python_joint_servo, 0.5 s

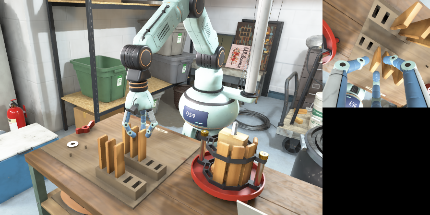R joints -4 40 79 5 57 89, 589 59 153, -1 8 -100, 3 -100 -8, 38, tips 0 -27 146, 23 13 147, -23 13 146. Torso joints 320. Base. Camera 1121 528 549, -74 -54 -39, -60 80 4
arm.servo_j([-0.067, 0.701, 1.374, 0.087, 1.003, 1.556])
arm.gripper.move(0.038)
arm.move_thumb(0.000, -0.027, 0.146)
arm.move_index(0.023, 0.013, 0.147)
arm.move_middle(-0.023, 0.013, 0.146)
torso.move(0.320)
base.move(0.000, 0.000, 0.000)

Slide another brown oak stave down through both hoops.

arm.servo_j([-0.067, 0.700, 1.376, 0.087, 1.001, 1.556])
arm.gripper.move(0.027)
arm.move_thumb(0.000, -0.023, 0.146)
arm.move_index(0.018, 0.010, 0.147)
arm.move_middle(-0.019, 0.012, 0.146)
